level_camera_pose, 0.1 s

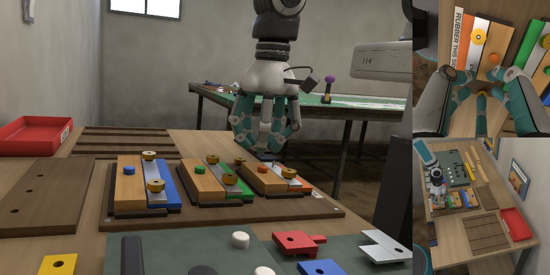R 114 132 554, 0 100 0, -90 0 44, 37, tips 0 -27 147, 25 -8 147, 16 21 146, -15 22 146, -25 -8 146. Base. Camera 195, 2 23 97, 100 -8 0
R528533388500600500410500544037t500500500i500500500m500500500r500500500l500500500 B500500500

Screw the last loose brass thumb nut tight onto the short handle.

R526533393500600500400500506037t500501500
